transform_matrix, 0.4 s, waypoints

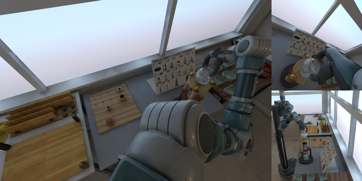R -24 -651 420, 0 -1 -100, 52 -85 1, 56, tips 15 11 124, 24 82 125, 6 82 126, -10 42 58, -22 41 53. Base. Head -61 53. Camera 84 -71 847, 29 -53 -80, -88 -48 0
matrix: 0.855 0.519 -0.003 -0.024 0.519 -0.855 -0.012 -0.651 -0.009 0.008 -1.000 0.420; gripper: 0.056; thumb: 0.015 0.011 0.124; index: 0.024 0.082 0.125; middle: 0.006 0.082 0.126; ring: -0.010 0.042 0.058; little: -0.022 0.041 0.053
base: 0.000 0.000 0.000
head: -1.070 0.921

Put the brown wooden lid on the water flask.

matrix: 0.855 0.519 -0.003 -0.022 0.519 -0.855 -0.012 -0.650 -0.009 0.009 -1.000 0.434; gripper: 0.057; thumb: 0.015 0.011 0.125; middle: 0.006 0.083 0.125; ring: -0.010 0.041 0.063; little: -0.021 0.040 0.057
head: -1.069 0.921
